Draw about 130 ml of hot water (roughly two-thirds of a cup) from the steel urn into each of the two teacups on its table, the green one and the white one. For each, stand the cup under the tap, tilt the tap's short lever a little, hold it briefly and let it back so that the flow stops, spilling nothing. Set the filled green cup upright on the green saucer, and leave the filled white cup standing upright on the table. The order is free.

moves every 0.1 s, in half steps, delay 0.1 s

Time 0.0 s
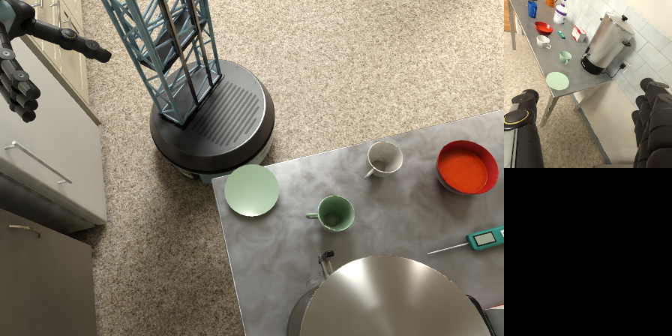C567 R411624348575543449466459416152t500408676i530590678m500590678r470590678e413499417

hold
Ri500503499r500503499
Ri500513494r500513494
Ri500520490r500520490
Ri500528482r500528482
Ri500522485r500522485
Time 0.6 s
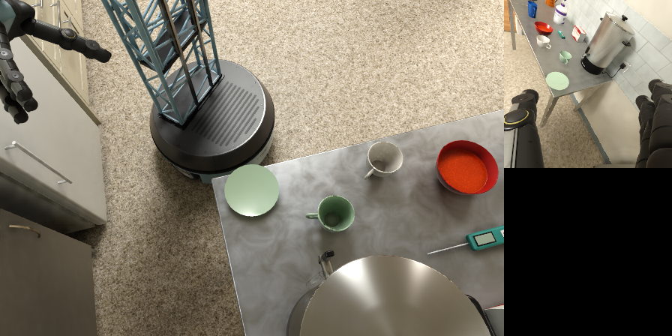C567 R410624348575543449466459416152t500408676i530605672m500590678r470605672e413499418

Ri500515489r500515489
Ri500508494r500508494
hold
hold
R512504496500502500500t500504500m500497500
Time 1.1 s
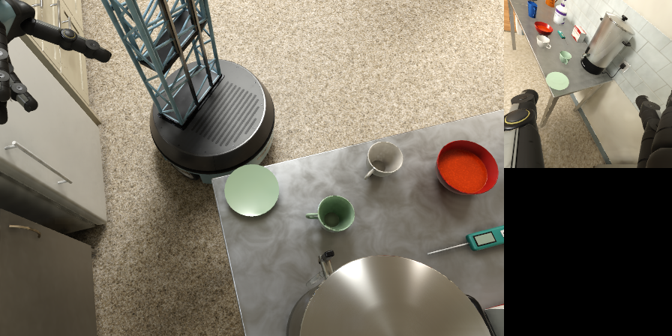C567 R410624348575543449466459416152t500407676i530624657m500590678r470624657e413499417

R526510487502506500500t500507500m500493500
R551520477504512499500t500510500m500490500
R572528470504518501500t500511500m500489500
R585534463504520501500t500510499m500489499
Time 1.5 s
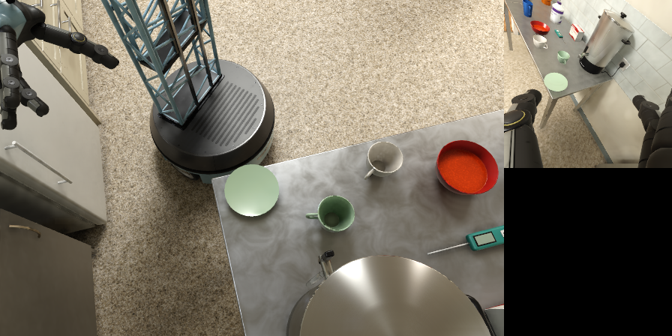C567 R416626345573543446462460417146t500414676i530624658m500583679r470624658e415498417

R591536462506522501500t500508499m500489499
R593538460506526499500t500507499m500490499
R595536462506528499500t500506500m500490500
R598538465506528499500t500507500m500494500
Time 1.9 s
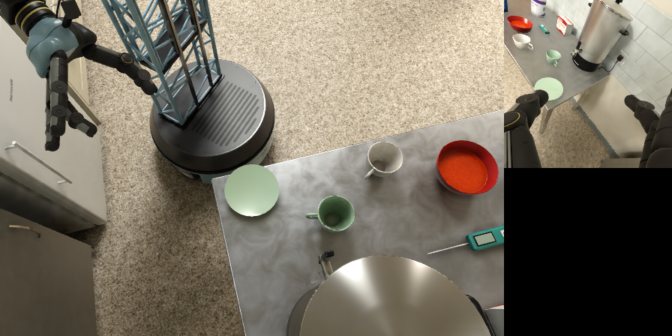C567 R434634337564545437449464422122t500425676i530624658m500569678r470624658e423498414

R598538465508528499500t500507500m500495500
R596538468508528497500t500508500m500497500
R593536472506528497500t500500501m500492501
R591534475506530497500t500498500m500499500
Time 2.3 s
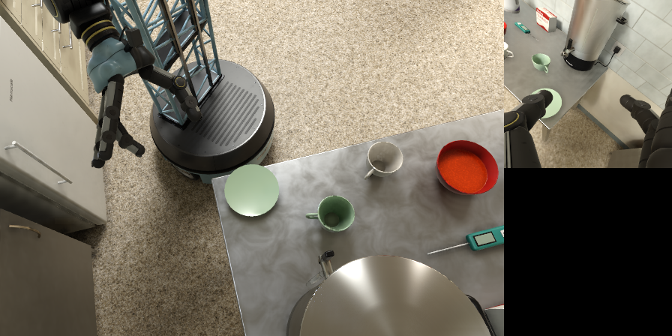C567 R454642329552547429434469432108t500432676i530624658m500563678r470624658e434499409

R589532477506530497500t500500499
R582530482506528497500t500505500
R553520489504518497500t500509500i500499500m500488500r500499500e546510486
R526508496502510498500t500516501i500496504m500475499r500496504e519506493
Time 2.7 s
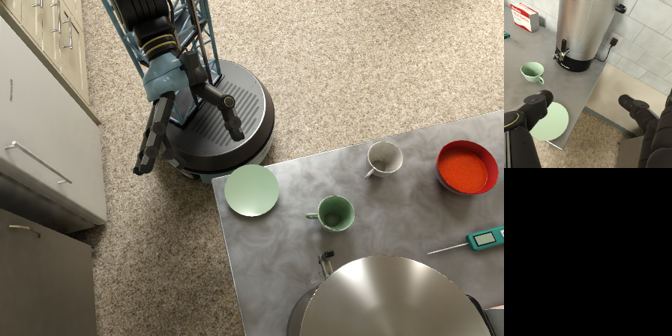C567 R472649324538550422421474445106t500432676i530624658m500561678r470624658e449502403

R508504499t500502500i500502498m500502500r500502498
R510504498500504500500
R512504498
R510502498500504500500i500502498r500502498
